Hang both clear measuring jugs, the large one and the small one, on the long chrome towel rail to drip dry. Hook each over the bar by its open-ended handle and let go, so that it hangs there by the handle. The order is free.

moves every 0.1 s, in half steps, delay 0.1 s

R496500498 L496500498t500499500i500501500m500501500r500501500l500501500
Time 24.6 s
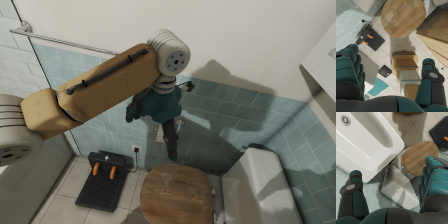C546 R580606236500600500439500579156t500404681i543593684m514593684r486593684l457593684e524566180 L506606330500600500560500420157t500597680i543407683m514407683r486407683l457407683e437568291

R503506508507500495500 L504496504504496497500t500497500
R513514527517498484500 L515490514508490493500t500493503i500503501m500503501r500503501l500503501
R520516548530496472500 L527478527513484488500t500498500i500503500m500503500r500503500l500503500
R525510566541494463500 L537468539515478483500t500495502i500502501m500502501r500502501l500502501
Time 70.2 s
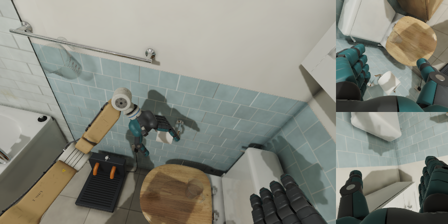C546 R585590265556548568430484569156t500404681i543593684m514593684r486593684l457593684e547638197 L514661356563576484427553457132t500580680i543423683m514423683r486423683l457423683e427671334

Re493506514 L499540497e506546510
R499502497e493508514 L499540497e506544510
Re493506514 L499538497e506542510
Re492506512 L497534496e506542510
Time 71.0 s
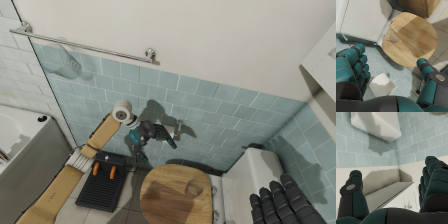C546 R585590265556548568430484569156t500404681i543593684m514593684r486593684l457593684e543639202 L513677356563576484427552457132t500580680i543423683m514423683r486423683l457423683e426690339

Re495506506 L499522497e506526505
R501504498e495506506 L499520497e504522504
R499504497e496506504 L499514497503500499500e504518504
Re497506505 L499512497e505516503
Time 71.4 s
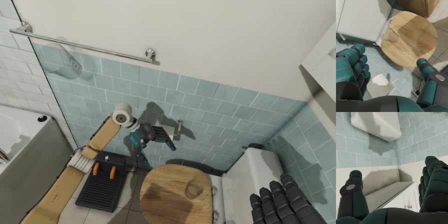C546 R585590265556547568430484569156t500404681i543593684m514593684r486593684l457593684e542639203 L513681356563576484427553457132t500580680i543423683m514423683r486423683l457423683e426694341

L499510497
R501502498
L497502496
hold
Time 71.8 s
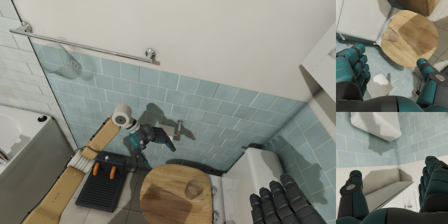C546 R585590265556547568430484569156t500404681i543593684m514593684r486593684l457593684e541639203 L513682356564576485427553458132t500580680i543423683m514423683r486423683l457423683e425696341

hold
hold
L504504497498500499500
L521516495493498501500
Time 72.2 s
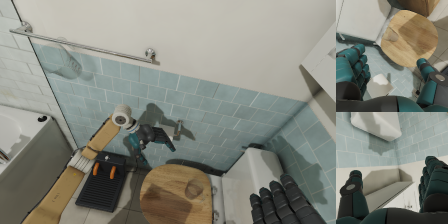C546 R585590265556547568430484569156t500404681i543593684m514593684r486593684l457593684e541639203 L513682356564576485427553458132t500580680i543423683m514423683r486423683l457423683e425696341

L541534489487496503500
L566554484480492504500
L583568482472486506500
L590578478469482509500
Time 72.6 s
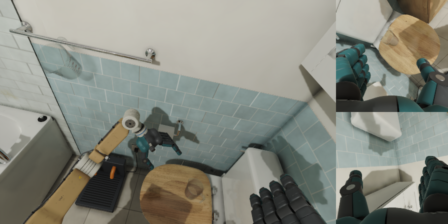C546 R586591265556547568430484569156t500404681i543593684m514593684r486593684l457593684e541639203 L524691354563575478428546448132t500580680i543423683m514423683r486423683l457423683e432700339

L589580475469480509500
L586584476470476510500
L585588478471472512500
L579592481470468514500
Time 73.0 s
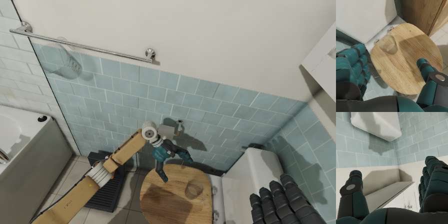C546 R586590265556547568430484569156t500404681i543593684m514593684r486593684l457593684e541639203 L543709349561574470435525428132t500580680i543423683m514423683r486423683l457423683e447708333

L570590486472464515500
L553578493478468513500
L535556497485474508500
L518530500492484503500
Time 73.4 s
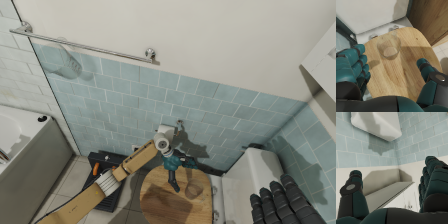C546 R586591265556547568430484569156t500404681i543593684m514593684r486593684l457593684e541639203 L558726347559574469451502413132t500580680i543423683m514423683r486423683l457423683e457714325

hold
hold
hold
hold
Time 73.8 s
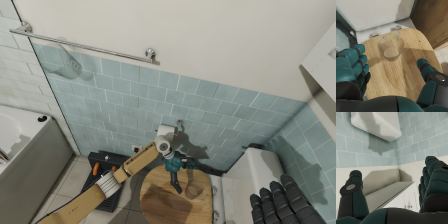C546 R586590265556547568430484569156t500404681i543593684m514593684r486593684l457593684e541639203 L559729347560574470456500410132t500580680i543423683m514423683r486423683l457423683e458716324

hold
L497500501
L496500503
hold
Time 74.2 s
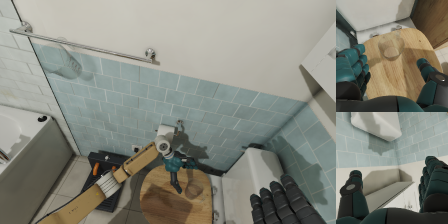C546 R586591265556547568430484569156t500404681i543593684m514593684r486593684l457593684e541639203 L559729347560574470456500410132t500580680i543423683m514423683r486423683l457423683e458716324

hold
hold
L510514494
L521528490
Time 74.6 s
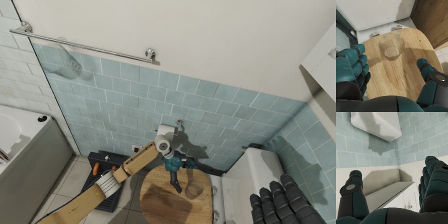C546 R586591265556547568430484569156t500404681i543593684m514593684r486593684l457593684e541639203 L559729348560574470456500410132t500580680i543423683m514423683r486423683l457423683e458716324

L532542485502500501500
L540548482502498501500
L543554477
L539552480
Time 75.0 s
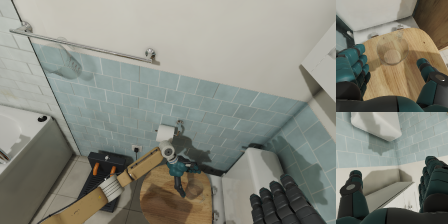C546 R586591265556547568430484569156t500404681i543593684m514593684r486593684l457593684e541639203 L567738344560574470456499410132t500580680i543423683m514423683r486423683l457423683e462717320

L534546481
L529538483
L521530486
L514522489
